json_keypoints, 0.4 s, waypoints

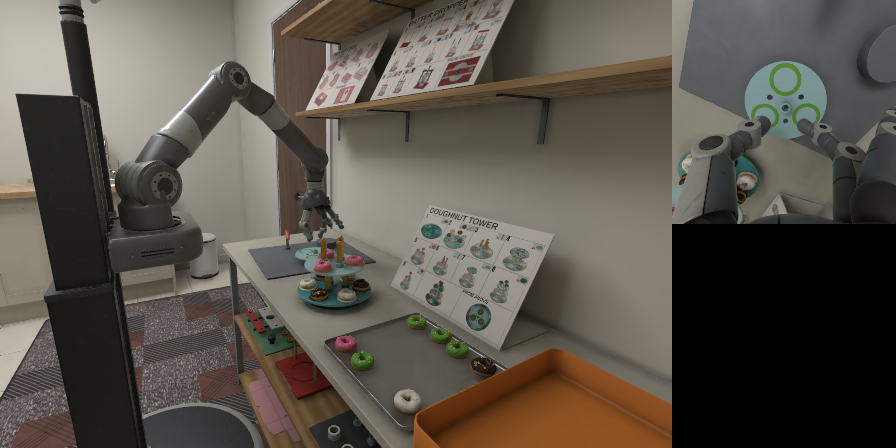R 607 199 883, -1 0 -100, 93 38 -1, 36, tips 0 -30 176, 30 125 157, 0 29 178, -30 125 157. Base. Camera 52 -991 1246, 46 85 -24, 88 -48 0
{"arm": {"points": [608.2, 199.5, 1003.1, 581.6, 188.5, 883.3, 633.1, 209.5, 882.9], "thumb": [0.0, -30.3, 175.9], "index": [30.3, 124.6, 157.1], "middle": [0.0, 28.6, 178.1], "ring": [-30.3, 124.8, 156.8]}, "base": [0.0, 0.0, 0.000]}

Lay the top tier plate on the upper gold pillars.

{"arm": {"points": [608.8, 203.1, 989.1, 583.3, 193.0, 869.1, 634.5, 213.9, 869.1], "thumb": [0.0, -30.4, 175.8], "index": [30.3, 124.7, 157.3], "middle": [0.0, 28.7, 178.0], "ring": [-30.3, 124.6, 157.6]}}
